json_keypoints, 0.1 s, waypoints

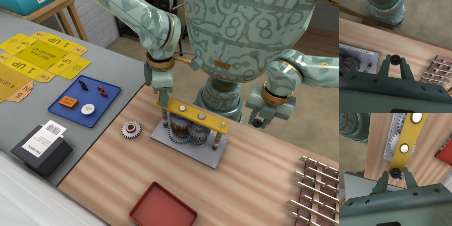R 404 -92 180, 0 0 -100, 85 53 0, 41. L 305 181 107, 0 0 -100, -6 100 0, 27. Base. Camera 726 120 625, -50 -30 -81, -49 87 -2
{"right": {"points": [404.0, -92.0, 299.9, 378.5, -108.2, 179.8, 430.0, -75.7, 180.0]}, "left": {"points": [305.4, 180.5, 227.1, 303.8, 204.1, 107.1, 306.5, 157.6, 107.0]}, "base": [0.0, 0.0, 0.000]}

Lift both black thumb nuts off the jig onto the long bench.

{"right": {"points": [403.9, -92.0, 299.8, 378.5, -108.4, 179.8, 429.8, -75.6, 179.9]}, "left": {"points": [304.8, 180.8, 158.5, 304.4, 191.0, 38.5, 306.2, 170.2, 38.5]}, "base": [-0.5, 0.3, 0.001]}
